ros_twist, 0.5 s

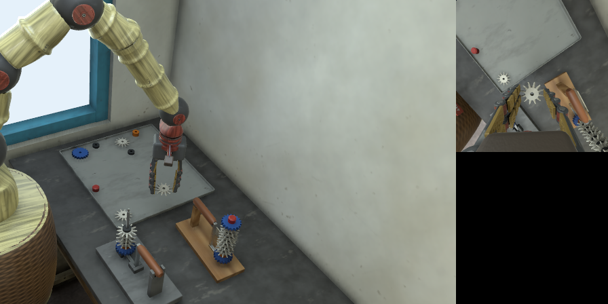R 526 -69 160, 0 1 -100, 87 -49 0, 53. Base. Camera -174 -1085 1295, 53 58 -62, 81 -56 17

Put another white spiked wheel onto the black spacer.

twist: {linear: {x: -0.181, y: -0.076, z: 0.109}, angular: {x: -0.01, y: 0.00, z: -0.39}}
gripper: {position: 0.044}
cmd_vel: {linear: {x: 0.000, y: 0.000}, angular: {z: 0.000}}
